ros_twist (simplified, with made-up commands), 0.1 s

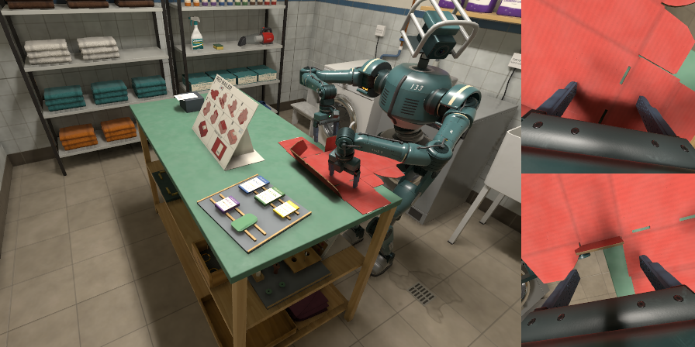R 370 -146 54, -2 15 -99, 100 -6 -3, 100. L 495 109 17, -27 -6 -96, -21 98 0, 100. Base. Camera 1299 750 697, -44 -69 -57, -85 52 4

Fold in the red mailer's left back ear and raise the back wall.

right_twist: {linear: {x: -0.022, y: 0.041, z: -0.102}, angular: {x: -0.07, y: -0.07, z: 0.00}}
right_gripper: {position: 0.100}
left_twist: {linear: {x: 0.000, y: 0.000, z: 0.000}, angular: {x: 0.00, y: 0.00, z: 0.00}}
left_gripper: {position: 0.100}
cmd_vel: {linear: {x: 0.000, y: 0.000}, angular: {z: 0.00}}
